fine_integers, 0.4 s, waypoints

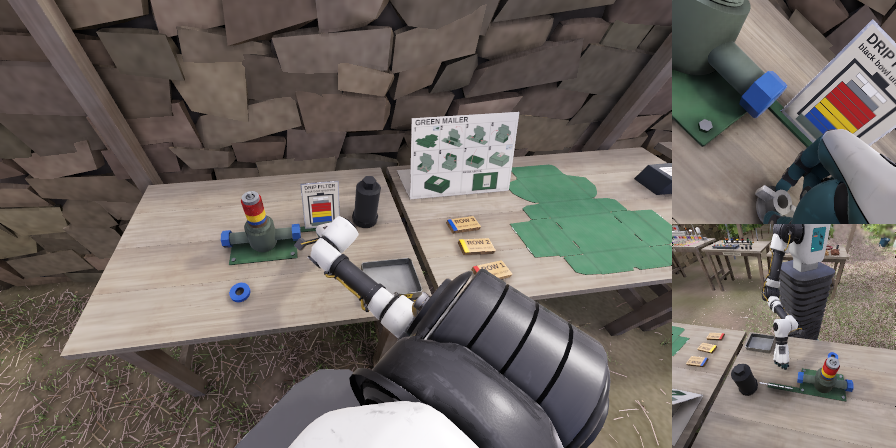R 450 -419 21, 0 0 -100, 89 -46 0, 9, tips 15 28 124, 15 62 126, 6 44 67, -10 42 59, -21 40 54. Head -45 47. Camera 49 -61 737, 47 -48 -74, -71 -70 0
45038,-41858,2096,26820,16294,17,926,1512,2843,12425,1531,6174,12553,604,4364,6671,-961,4153,5912,-2127,4001,5380,-7906,8259

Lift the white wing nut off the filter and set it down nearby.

45212,-41835,4515,26818,16294,21,3695,1504,578,12435,1546,8630,12553,604,4463,6971,-961,4053,6312,-2127,3901,5580,-7885,8260
